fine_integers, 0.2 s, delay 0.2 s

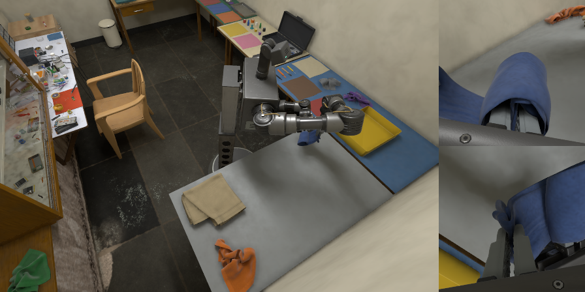R 475 -93 951, 11 -1 -99, -99 11 -11, 6. L 404 -104 899, -12 -98 -14, -85 17 -50, 5. Base. Camera -115 -977 2038, -3 56 -83, 100 7 1
47500,-9327,95092,-20413,22803,-1261,636,40353,-10365,89944,8689,-17431,14141,464,0,0,0

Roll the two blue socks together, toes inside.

45370,-9089,96364,-20046,22428,-2110,478,40364,-10390,89914,8722,-17416,14120,510,-1,0,3
